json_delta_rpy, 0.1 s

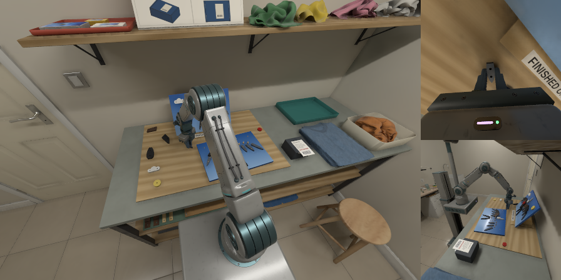R 613 115 854, -1 0 -100, 71 -70 -1, 17. Base. Head -14 47. Camera 1 130 1543, 66 -17 -73, -25 -97 0

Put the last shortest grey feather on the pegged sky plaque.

{"arm": {"position": {"x": -0.5, "y": -1.9, "z": 6.0}, "rotation": {"roll": 0.0, "pitch": 0.0, "yaw": -0.5}, "grip": 0.00}}
